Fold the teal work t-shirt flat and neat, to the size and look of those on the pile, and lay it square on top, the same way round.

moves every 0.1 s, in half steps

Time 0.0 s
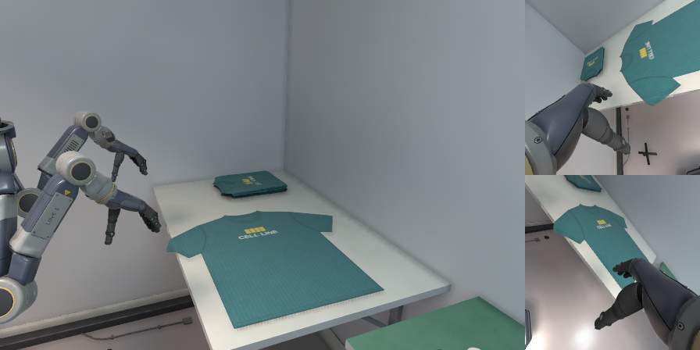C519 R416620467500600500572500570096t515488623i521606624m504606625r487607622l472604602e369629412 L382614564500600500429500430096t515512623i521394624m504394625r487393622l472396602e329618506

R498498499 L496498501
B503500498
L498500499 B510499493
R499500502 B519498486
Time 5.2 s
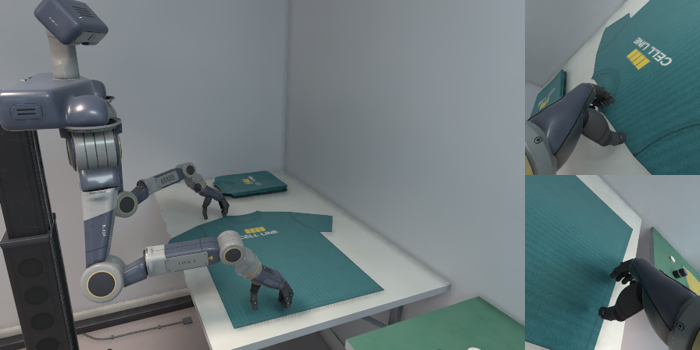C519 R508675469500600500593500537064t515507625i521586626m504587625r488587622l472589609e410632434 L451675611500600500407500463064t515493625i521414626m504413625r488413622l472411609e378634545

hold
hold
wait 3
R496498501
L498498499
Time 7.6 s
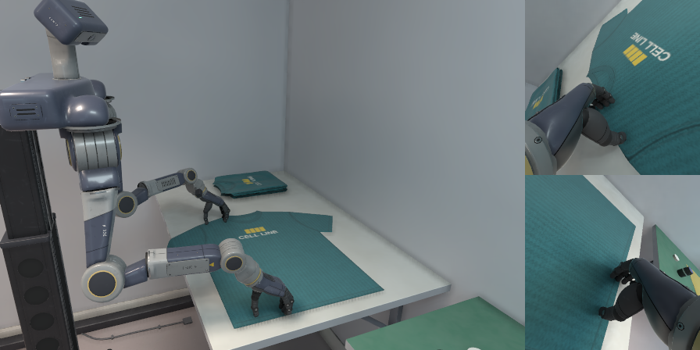C519 R508680469500600500593500537064t515507625i521586626m504587625r488587622l472589609e410633435 L452681611500600499407500463064t515493625i521414626m504413625r488413622l472411609e378634545

L498504499
R498500499 L498506499
R498502499
hold
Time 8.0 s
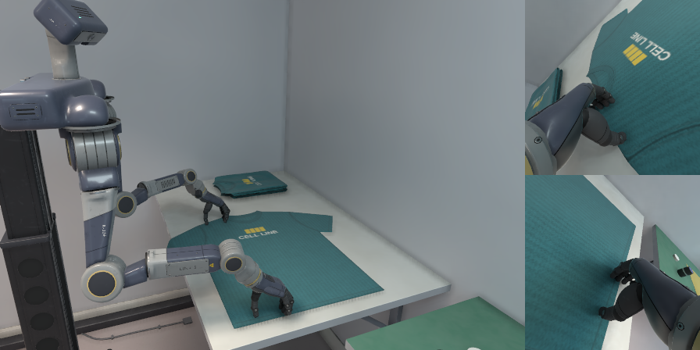C519 R508681469500600500593500537064t515507625i521586626m504587625r488587622l472589609e410633435 L452681611500600500407500463065t515493625i521414626m504413625r488413622l472411609e378634545

Li500499499
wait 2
Li500499500
R498502501m500499500 Lt500500499
R498504501
Rt500500499 L498506501i500500501
hold
R498504501i500501499
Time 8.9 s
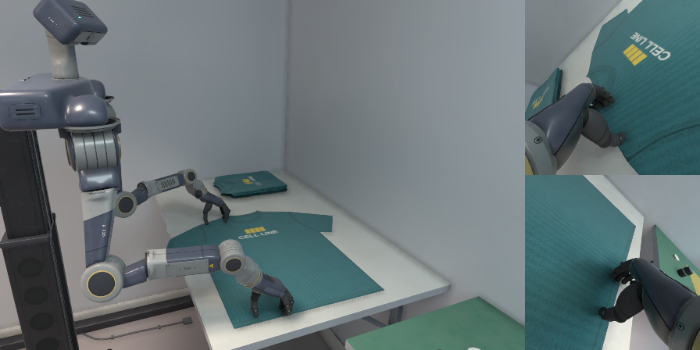C519 R508681469501600500593499537064t515507624i521586626m504587625r488587622l472589609e410633435 L452681611501600500407501463065t515493624i521414626m504414625r488413622l472411609e378634545

R498506501 Lt500500501m500500501
hold
Ri500501500
Rt500501501
Lt500499500
Rt500507501i500495501m500496501r500496500l500496500 Lt500496500i500502500m500504500r500504500l500504500
Rt500505500i500494500m500495500r500495500l500495500 Li500503500m500505500r500505500l500505500
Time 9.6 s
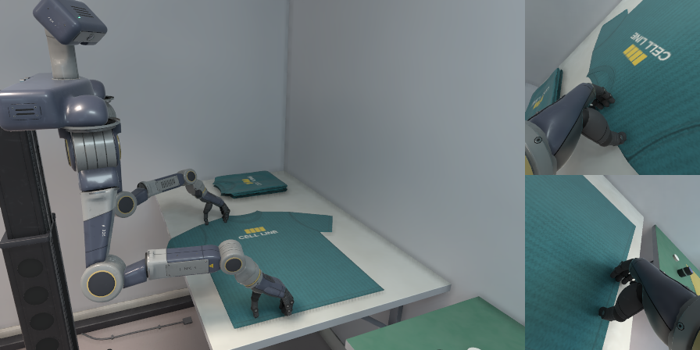C519 R508681469501600500593499537063t515507624i521586625m504586625r488586622l472587609e410633435 L452681611501600500407501463064t515493625i521414626m504414625r488414622l472413609e378634545

Rm500495500r500495500l500496500 Lt500496500i500503500m500505500r500505500l500504500
R498504499t500504500i500495500m500495500r500495500l500496500 Lt500496500i500504500m500505500r500505500l500504500
Rt500505500i500495500m500495500r500495500l500495500 Lt500496500i500504500m500505500r500505500l500505500
Ri500495500m500495500r500495500 Lt500496500i500504500m500505500r500505500
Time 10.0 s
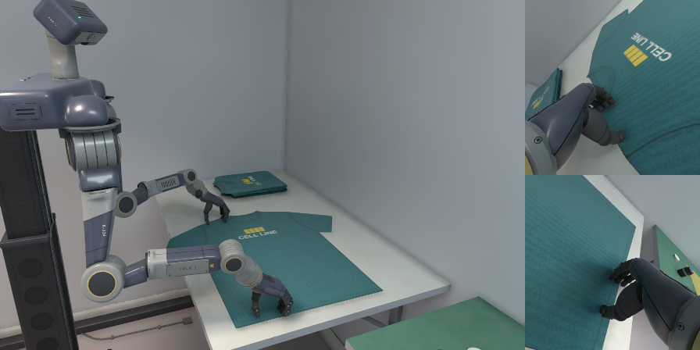C519 R508681469500600500593500537053t515511624i521579625m504580625r488579622l472580609e410633435 L453681611501600500407501463056t515489625i521418626m504419625r488421622l472420609e378634545

Rt500505500i500495500m500495500r500495500l500496500 Lt500496500i500504500m500505500r500505500l500504500
Rt500505500i500495500m500496500r500495500l500495500 L496506499t500496500i500505500m500505500r500505500l500505500
R498506501t500505500i500495500m500496500r500495500 Lt500495500i500505500m500505500r500505500l500505500
Rt500505500i500496500m500496500r500495500l500495500 Lt500495500i500506500m500505500r500505500l500505500
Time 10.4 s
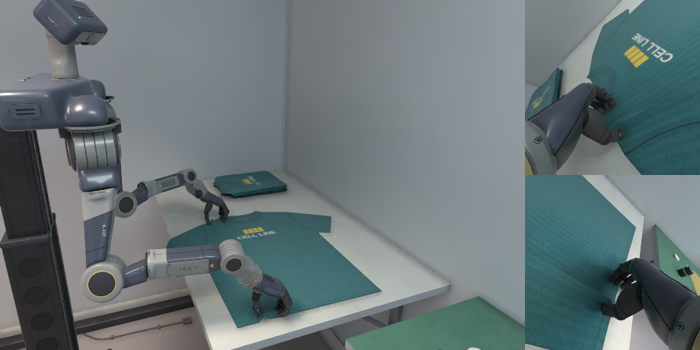C519 R508681469500600500593500537044t515515624i521574625m504575625r488573622l472575609e410633435 L453681611501600500407501463047t515485625i521423626m504424625r488427622l472425609e378634545

R498504499t500505500i500496500m500496500r500495500l501495500 Lt500495500i500506500m500505500r500505500l501505500
Rt500505500i500496500m500496501r500495500l501495500 Lt500495500i500506500m500505500r500505500l501505500
Rt500505500i500496500m500496501r500495500l500495500 L496508499t500495500i500506500m500505500r500505500l500505500
R498506501t500506500i500495500m500496500r500495500l500495500 Lt500495500i500506500m500505500r500505500l500505500
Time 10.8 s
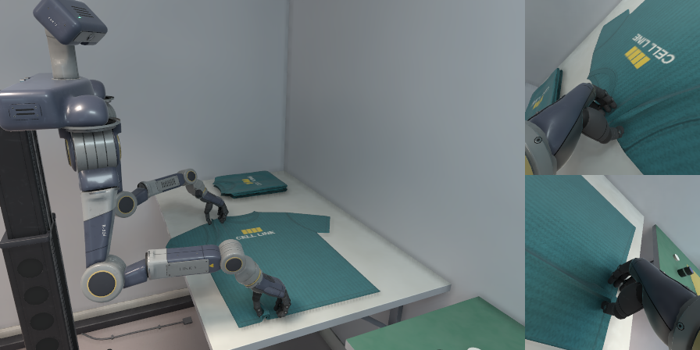C519 R508681469500600500593500537036t515519625i521569625m504570625r488566622l473569609e410633435 L453681611501600500407501463036t515481625i521429626m504430625r488434622l473432609e378634545

Rt500506500i500495500m500495500r500495500l500495500 L496506499t500494500i500507500m500505500r500505500l500505500
Rt500506500i500495500m500495500r500495500l500495500 Lt500494500i500507500m500505500r500505500l500505500
Rt500506500i500495500m500495500r500495500l500495500 Lt500494500i500507500m500505500r500505500l500505500
Rt500507500i500495500m500495500r500495500l500495500 Lt500493499i500507499m500505500r500505500l500506500
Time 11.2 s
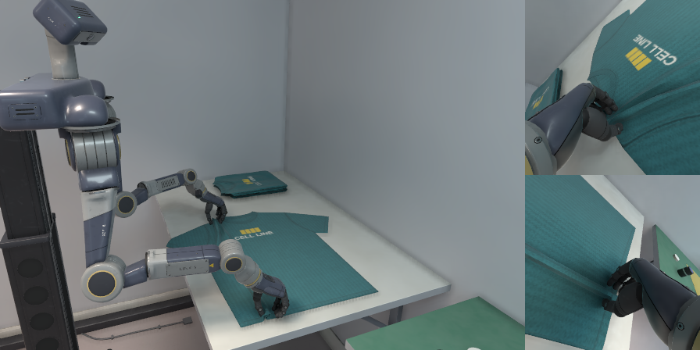C519 R508681469500600500593500537025t515524625i521564625m504564625r488560622l472562609e411633435 L453681611501600500407501463024t516475625i521436626m504436625r488440622l472438609e378634545

R498504499t500507500i500495500m500495500r500495500l500494500 Lt499493499i500508499m500505500r500505500l500506500
Rt500508499i500495500m500495500r500494500l500494500 Lt499494500i500507500m500505500r500505500l500506500
Rt500508499i500494500m500495500r500494500l500494500 Li500505500m500505500r500505500l500506500
R498506501t500507500i500494500m500495500r500494500l500494500 Lt500495500i500506500m500505500r500506500l500506500
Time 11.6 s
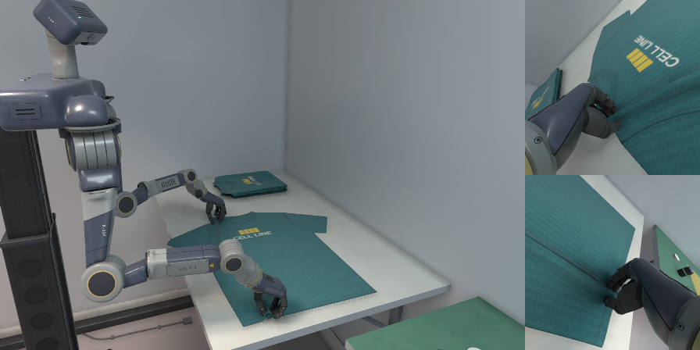C519 R508681469500600500593500537014t515529625i521558626m504559625r488554622l472555610e410633435 L453681611501600500407500463012t515469625i521443626m504442625r488446622l472445610e378634545

Rt500506500i500494500m500495500r500494500l501494500 Lt500493499i500507499m500505500r500506500l501505500
Rt500507499i500494499m500495500 Lt500493500i500507499m500505500r500505500
Rt500503499i500493499m500495500 Lt500492499i500507498m500505500
Rt500502499i500494499m500495500 Lt500497499i500502499m500506500r500502499
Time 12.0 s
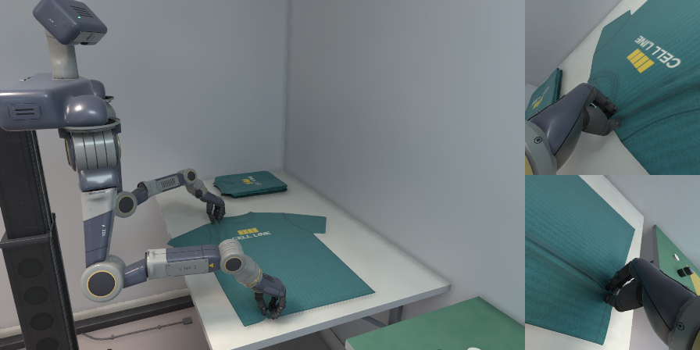C519 R508681469501600500593499537004t515533625i521552626m504553626r488547622l473549610e410633435 L452681611501600500407500463004t515466626i521448626m504447626r487452622l473451610e378634545

Rm500494500 Lm500506499
Rt500510498i499496499m500498499 Lt501482495i499509497m500503498
Rt502524492i498491496m500495497 Lt503469489i498515494m500505496
Rt504536485i498484492m501493495 Lt504460482i498520491m501508495
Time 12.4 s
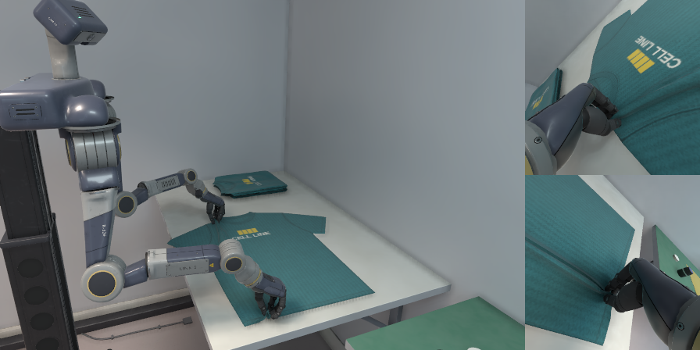C519 R508681469501600500593499537002t515533625i521549625m504551625r488547622l473548610e410633435 L453681611500600500407500463002t515466625i520449626m504449626r487453622l473451610e378634545

R498506499t504538483i498481491m501490495 Li498521490
hold
hold
Rt504537482i497480490 Lt504462481
Rm502489494 L498506499
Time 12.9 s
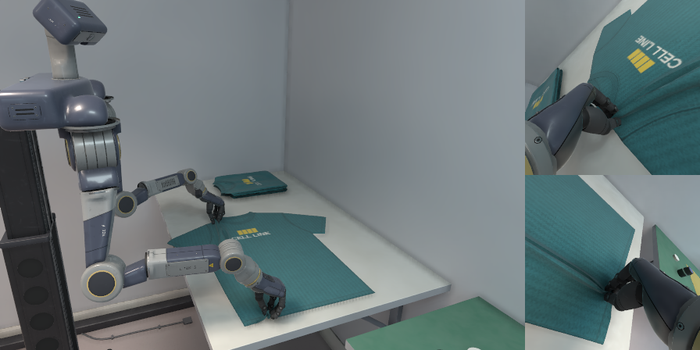C519 R508681469500600500593500537001t515535625i522549625m503551626r488547622l473548610e410633435 L452681611500600500407500463001t516465625i522449626m505448626r487453622l473451610e378634545

R499504498
Rm501488494
R498506501
hold
hold
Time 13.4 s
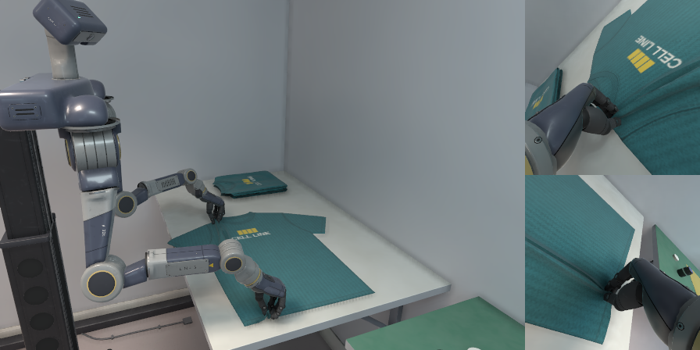C519 R508681469501600500593500537001t516535625i522550625m506552626r488547622l473548610e410633435 L452681611500600500407500463001t516465625i522449626m505448626r487453622l473451610e378634545

hold
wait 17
R500494500 L498494501
R502482501 L498482501
R504470501 L502470501
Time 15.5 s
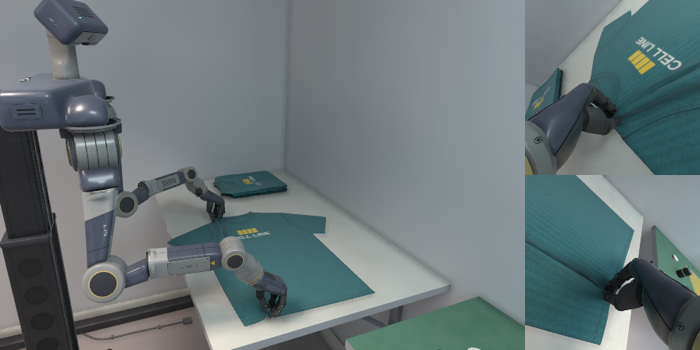C519 R509678469500600500593500537001t516535625i522550625m507552626r488547622l473548610e411632434 L453678611500600500407500463001t516465625i522449626m505448626r487453622l473451610e378634545

R502464501 L503462503
R505460503 L504460505
R507458502 L504460505500502500500
R509456504501500502500 L507458504
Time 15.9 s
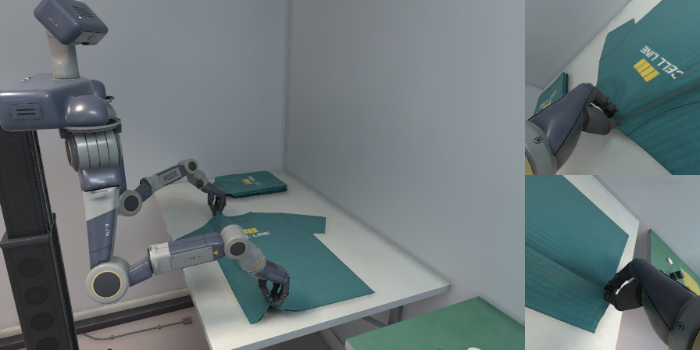C519 R510669470500600500593500537001t516535625i522550625m507552626r488547622l473548610e414631432 L454670612500600500407500464001t516465625i522448626m505448626r487453622l473451610e382633545

R512456505 L510456505
R516454504 L510454507
R518452505 L512454507
R519450509e549476473 L517452510
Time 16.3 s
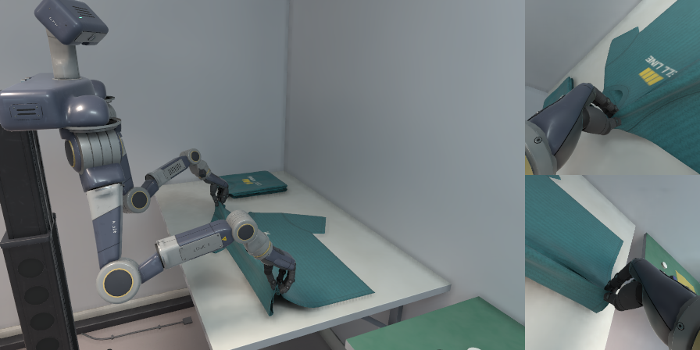C519 R514659471499600500593501537001t516535625i522550625m507552626r488547622l473548610e422628427 L457660614500600500407500464001t516465625i522448626m505448626r487453622l473451610e389631546

R522450510 L522450510500498500500
R527450513 L524450512
R531450514500498500500 L526450511e552476508
R533452513 L528452511e552472508
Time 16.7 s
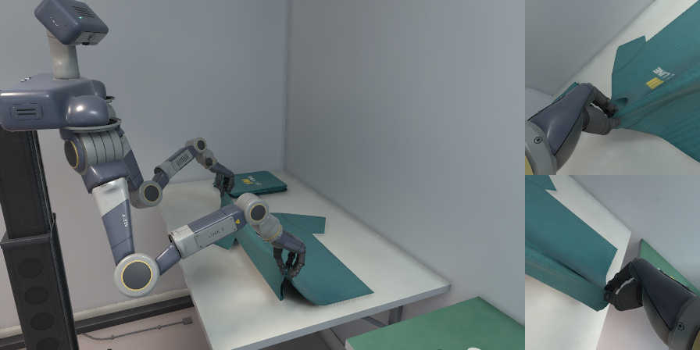C519 R520650473499600500593501537001t516535625i522550625m507552626r488547622l473548610e434622423 L462650616500600500407500463001t516465625i522448626m505448626r487453622l473451610e400626548

R533452513 L529452513
R534454515 L531452514
R534456515 L531454514
R534458515 L531458514502498499500
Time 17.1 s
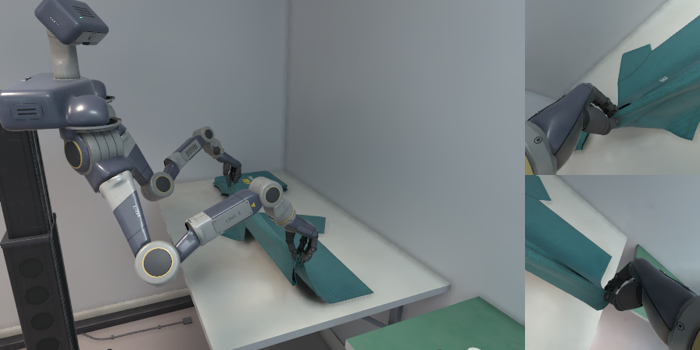C519 R528640477499600500593501538001t516535625i522550625m507552626r488547622l473548610e446615422 L470640619500600499407500463001t516465625i522448626m505448626r487453622l473451610e410620552

R535460515 L532460516
R536462517 L532462516
R536464517499498498500 L534462515
R536466517 L534466515
